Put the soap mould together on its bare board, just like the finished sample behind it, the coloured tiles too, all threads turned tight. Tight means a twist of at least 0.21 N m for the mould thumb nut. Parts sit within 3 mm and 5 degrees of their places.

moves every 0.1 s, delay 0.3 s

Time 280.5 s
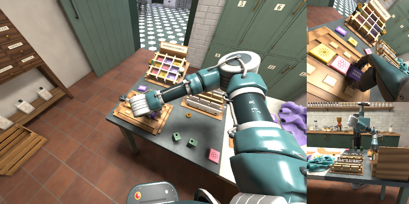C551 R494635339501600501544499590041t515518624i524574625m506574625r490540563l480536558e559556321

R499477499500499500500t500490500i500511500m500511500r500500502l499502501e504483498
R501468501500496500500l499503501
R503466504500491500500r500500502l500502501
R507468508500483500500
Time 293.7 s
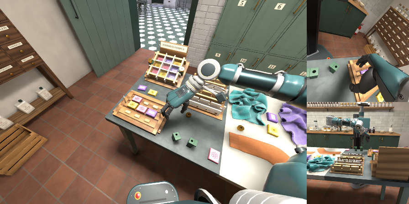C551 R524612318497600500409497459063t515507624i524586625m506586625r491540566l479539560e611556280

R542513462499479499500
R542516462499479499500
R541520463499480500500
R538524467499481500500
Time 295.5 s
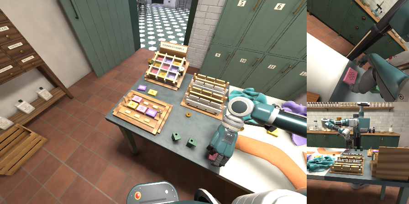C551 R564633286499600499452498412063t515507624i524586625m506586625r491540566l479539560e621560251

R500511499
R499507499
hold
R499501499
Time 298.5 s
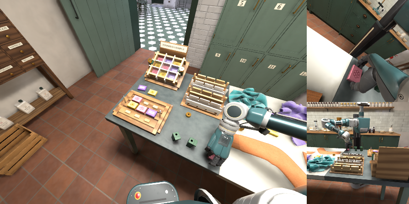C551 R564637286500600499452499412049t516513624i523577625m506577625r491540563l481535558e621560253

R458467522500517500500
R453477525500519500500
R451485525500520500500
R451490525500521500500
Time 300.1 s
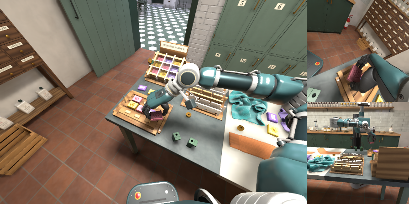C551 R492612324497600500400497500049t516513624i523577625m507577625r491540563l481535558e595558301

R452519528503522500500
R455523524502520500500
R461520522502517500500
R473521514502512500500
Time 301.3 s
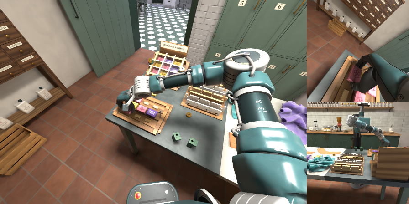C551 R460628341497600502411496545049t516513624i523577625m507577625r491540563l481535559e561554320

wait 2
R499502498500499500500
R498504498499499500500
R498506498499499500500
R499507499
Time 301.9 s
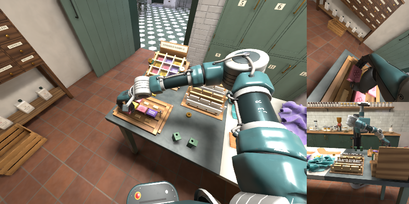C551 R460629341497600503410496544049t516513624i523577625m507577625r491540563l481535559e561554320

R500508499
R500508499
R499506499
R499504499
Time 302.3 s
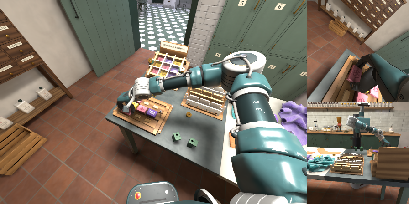C551 R460632341497600502410496544049t516513624i523577625m507577625r491540563l481535559e561556320

hold
hold
Rt500508499i500497499m500497499
R499500499t500499500i500499500m500499500
Ri500501500m500501500
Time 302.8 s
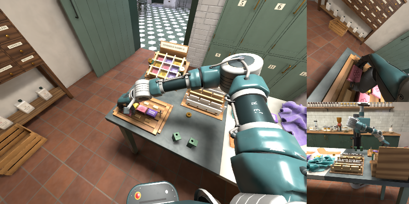C551 R460633341497600502410497544049t516513624i523577625m507577625r491540563l481535559e561557320

Rt500498500i500502500m500502500
Rt500498500i500503500m500503500
R500498499t500498500i500503500m500503500
R500489499t500494500i500506500m500506500r500500501l499501500e499489500
R501479500t500496500r500500502e503483498
R507468502t500498500m500504500e509479496
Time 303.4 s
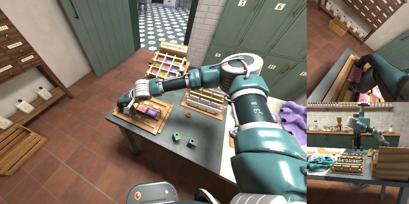C551 R460633341497600502410497544056t515510624i523581625m507581625r491540563l481535559e561557320

R517466505r500500502l500501500e518478492
R528470512500499500500t500501500l500502500
R537485516
R541497523499499499500
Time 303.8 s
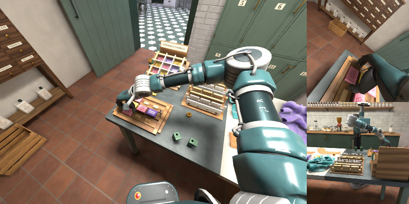C551 R462624342497600502410497544064t515506624i523585625m507586625r491540565l479536559e565549318

R541505529499499499500l500501501
R537511535
R533512539500499500500
R527513542500499500500
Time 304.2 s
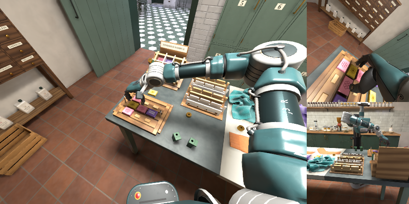C551 R479619352498600501409497542063t515507624i523585625m507586625r491540566l479538559e576548314

R522515544500499499500e494520504
R515516542500499499500
R509515537
R505514525500499500500
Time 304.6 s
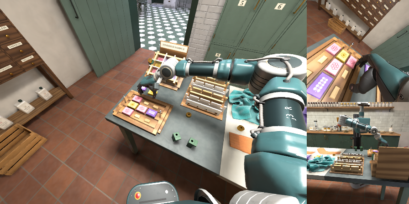C551 R490624367497600501409497542063t515507624i523585625m507586625r491540566l479539559e578556313

R503511515
R501507507
R499503502
R499501500
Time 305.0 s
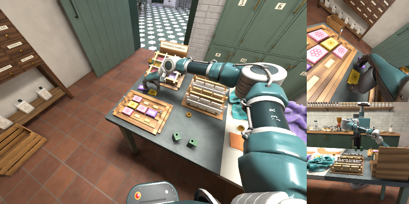C551 R494630381498600500409498541063t515507624i523585625m507586625r491540566l479539559e573563315

hold
hold
hold
hold
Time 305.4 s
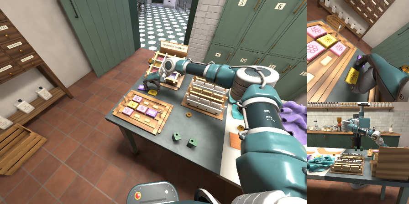C551 R494631382498600500409498541063t515507624i523586625m507586625r491540566l479539559e572564316

R500503499
R501506500501501499500
R501511500
R500512499
R500512498e497506501
R499508499e496503501
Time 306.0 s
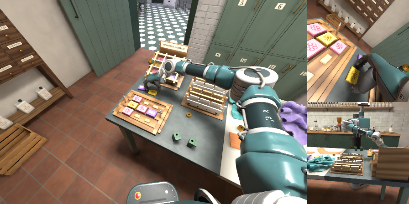C551 R494634383499600501409498541063t515507624i523586625m507586625r491540566l479539559e572565316

R499503499
hold
hold
hold
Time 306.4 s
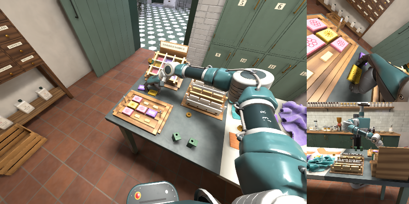C551 R495638382499600501409498541063t515507624i523585625m507586625r491540566l479539559e571567316

Rt500504500i500496500m500497500
R499500499t500506500i500494500m500495500
hold
Rt500505500i500496500m500495500
Rt500502500i500499500m500499500
Rt500510499i500495500m500496499r499501499l500500499
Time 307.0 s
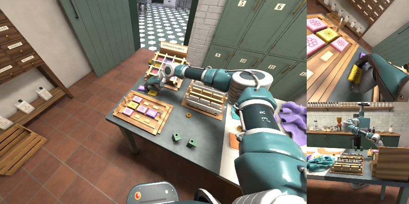C551 R495639382499600501409498541054t515512624i523581625m507582625r491540566l479539559e571567316

Rt501517498i500492500m500493499r500500497l501500497
Rt501520497i499490499m499491498
Rt501520497i499488499m499490498r500500497
Rl502498500
Rm500490498
hold
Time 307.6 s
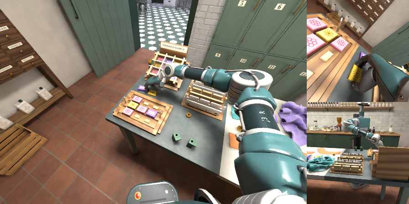C551 R495639382499600501409498541049t515515624i523579625m506579625r491540563l479539557e571567316

Rl501499501
Ri499490498l501499501
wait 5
R500489497
R500479492500500501500
R502472480
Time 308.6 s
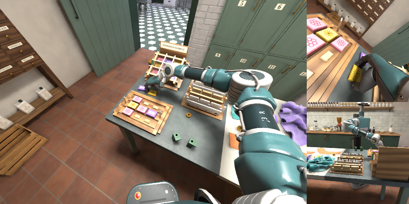C551 R495639382499600501409498541049t515514624i523578625m506579625r490540562l481536558e571567316

R503475466500501500500e526477488
R505480454501502500500e530476484
R505487447e532479480
R505493447500501501500e526485482
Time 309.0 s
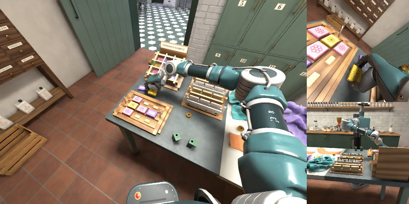C551 R496629375498600501409497542049t515514624i523578625m506579625r490540562l481536558e578560313

R504499453500501500500
R503504466500501500500
R502508478
R501508489
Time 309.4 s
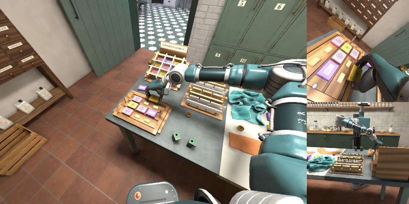C551 R498626354497600503410496544049t515514624i523578625m506579625r490540562l481536558e589553306

R499504495
hold
R499500498
hold
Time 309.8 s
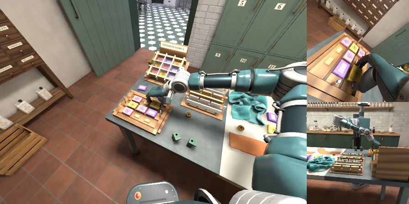C551 R499629350497600503410496544049t515514624i523578625m506579625r490540562l481536558e591554304

R499500499
hold
hold
hold
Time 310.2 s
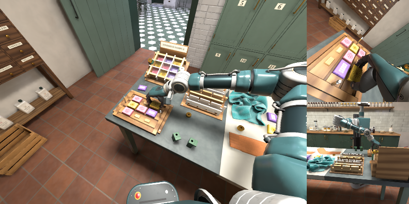C551 R499629350497600502410496544049t515514624i523578625m506579625r490540562l481536558e591554304

R499501500499501499500
R499503501498502499500
R499505501
R500507500
R500508499
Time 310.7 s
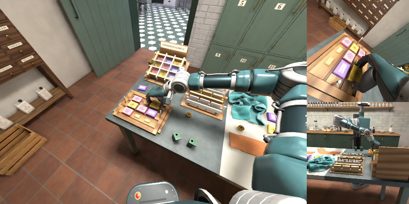C551 R498629350498600502411497545049t515514624i523578625m506579625r490540562l481536558e591554305

R500507498
R499505498
R499504499
hold
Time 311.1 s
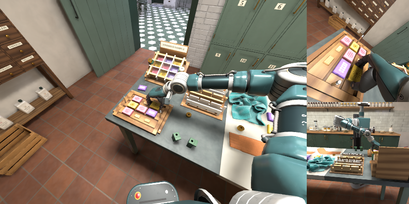C551 R499632350498600501411498545049t515514624i523578625m506579625r490540562l481536558e590555305

hold
Rt501515498i499493499m500493499l500499501
R499500499t500505500i500498500m500498500l500500501
R499499499t500499500i500501500m500501500l500501500
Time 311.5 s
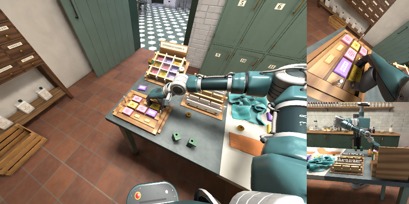C551 R499633350498600501411498545050t515513624i523579625m506579625r490540562l480536558e590556305

Rt500499500i500501500m500501500l500501499
Rt500499500i500502500m500502500
R499497499t500498500i500502500m500503500l501500500
R500488499t500495500i500506500m500506500r500500501l501500501
R502479498500501500500t500495500r500500502l500501501
R512476497500504500500e512487489
R524480496500507499500t500499500r500500502
R540485495500511499500r500500502l500501500
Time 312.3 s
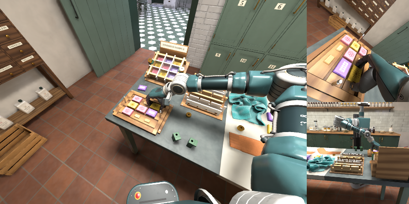C551 R499630350498600501411498546059t515509624i523583625m507584625r490540562l480536558e591554304

R551489494500515500500r500500502l500501500
R557490493500516500500
R557491493500516500500l500501501
R557491493500516499500
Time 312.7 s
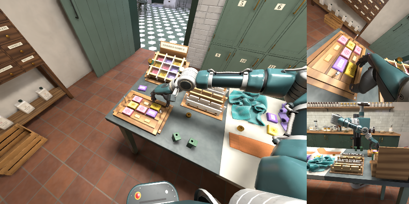C551 R514623349498600501419498558063t515507624i523586625m507586625r490540565l479538559e602552293

R557492493500516499500
R557492493500516499500
R557493493500516500500
R557494494500516500500
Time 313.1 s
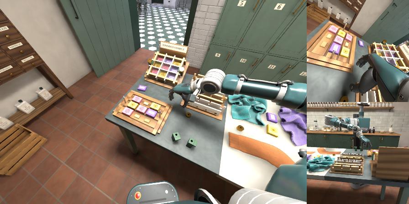C551 R535620347498600502432498573063t515507624i523586625m507586625r490540566l479539559e615554274

R557494494500516499500
R557495493499516499500
R557496493500516500500e504512462
R558498493500516500500e502514464
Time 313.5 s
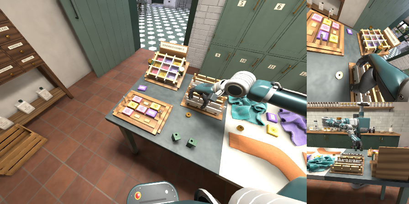C551 R561617345499600502453497588063t515507624i523586625m507586625r490540566l479539560e620558255

R558500494500516499500e501514470
R558501494500516499500
R558503493500516499500
R558504493500516499500
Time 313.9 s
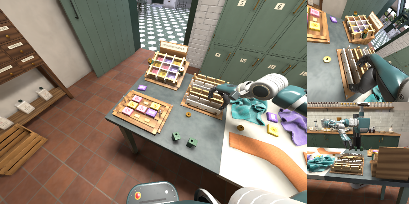C551 R582615343499600502471497596063t515507624i523586625m507586625r490540566l479539560e622563241

R557505494500516499500
R557506494500517499500e499504489
R557507493500517500500e499505493
R557508493500516500500e499505495
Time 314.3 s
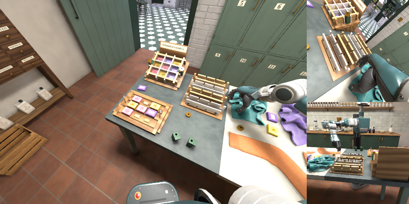C551 R606617341500600502493498600063t515507624i523586625m507586625r490540566l479539560e621565233

R558508494500516499500
R557510494500516499500
R555512494500516499500
R551515494500514499500
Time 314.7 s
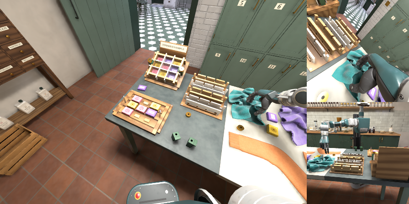C551 R630620339499600502516498599063t515507624i523586625m507586625r490540566l479539560e621567231

R545517495500512499500
R532517496500509499500
R519514497500506499500e500501509
R507508499501503499500
